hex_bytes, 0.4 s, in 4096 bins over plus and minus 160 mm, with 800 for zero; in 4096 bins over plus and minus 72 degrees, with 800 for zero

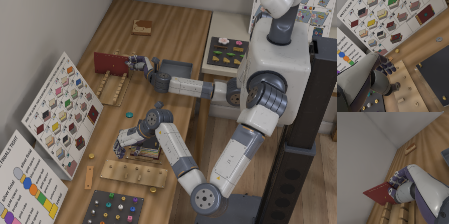R -115 1231 1726, -95 14 27, 27 -2 96, 0, tips 16 43 121, 23 57 124, 4 57 124, -13 57 122, -27 57 109. L -70 1230 1170, 0 100 0, 99 0 -17, 31, tips 15 -24 125, 21 -70 126, 4 -70 126, -12 -70 122, -28 -72 110. Base. Camera 1325, 4 66 75, 100 -6 0

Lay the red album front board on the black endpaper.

95E8067AD800800800FFF8008008008037EF7F48077F48057FF7F27F68007F4800800800800800800800AD9800800800800800800800800800800800800800800800800800800
